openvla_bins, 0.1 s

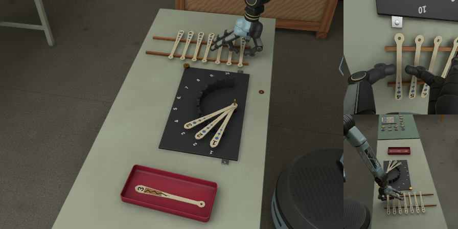R 303 -268 1640, -10 68 73, -97 -24 9, 19, tips 0 -22 158, 30 124 157, 0 20 160, -30 125 157. Camera 1008, -4 -70 -71

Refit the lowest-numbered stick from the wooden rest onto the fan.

128 130 129 128 127 127 29 128 130 128 128 128 128 128 127 128 128 128 128
